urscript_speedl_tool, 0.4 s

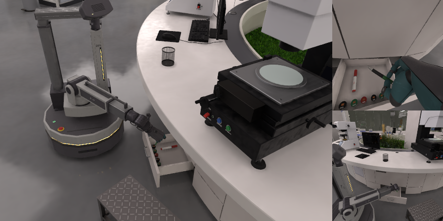R -2 1315 1421, 4 93 36, 94 9 -33, 0, tips 18 38 103, 20 57 104, 7 33 70, -8 29 64, -17 31 56. Camera 1632, 2 60 80, 100 -4 0

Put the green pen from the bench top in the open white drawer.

speedl(in_tool([-0.015, 0.167, 0.242, -0.11, -0.22, 0.34]), a=5)
rq_move(255)
set_thumb([0.000, 0.000, 0.000])
set_index([0.000, 0.000, 0.000])
set_middle([0.000, 0.000, 0.000])
set_ring([0.000, 0.000, 0.000])
set_little([0.000, 0.000, 0.000])
